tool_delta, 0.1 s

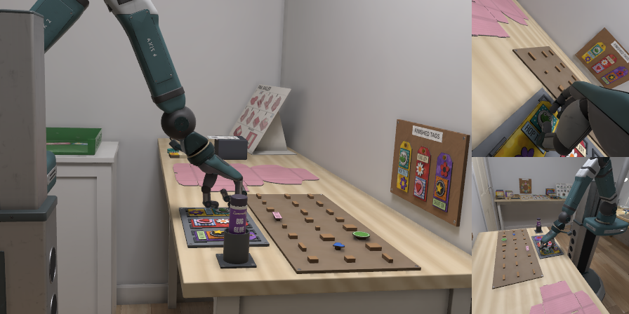R -15 334 1201, 0 100 -1, 96 0 29, 11, tips 17 28 106, 18 64 108, 6 43 74. Base. Camera 343, 1 17 99, 100 -4 0

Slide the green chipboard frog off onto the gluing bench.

R500500506500500500501t500500500i500501500m500500501 B500500500
